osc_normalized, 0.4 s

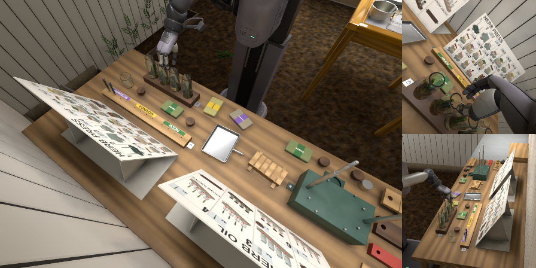R 460 -140 151, 0 0 -100, 100 0 0, 20, tips 12 23 104, 20 56 106, 6 56 105, -8 33 55. Base. Camera 863 277 652, -40 -28 -87, -58 82 0

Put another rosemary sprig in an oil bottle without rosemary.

[0.349, -0.387, 0.059, 0.000, 0.000, 0.000, 0.49, 0.000, 0.000, 0.000, 0.000, 0.000, 0.000, 0.000, 0.000, 0.000, 0.000, 0.000, 0.000, 0.000, 0.000, 0.000]
